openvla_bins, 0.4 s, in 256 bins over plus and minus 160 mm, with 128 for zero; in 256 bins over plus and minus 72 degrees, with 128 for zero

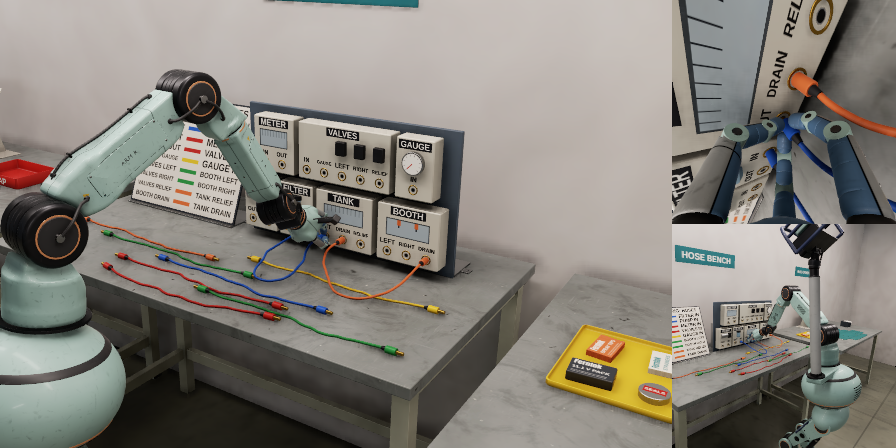R -38 26 1893, 39 26 88, -49 87 -4, 10, tips 0 -8 145, 14 6 146, -13 8 146. Base. Camera 748, 1 -94 -35

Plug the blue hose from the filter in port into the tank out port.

128 128 128 128 128 128 24 128 125 129 139 131 132 118 133 132 128 128 128
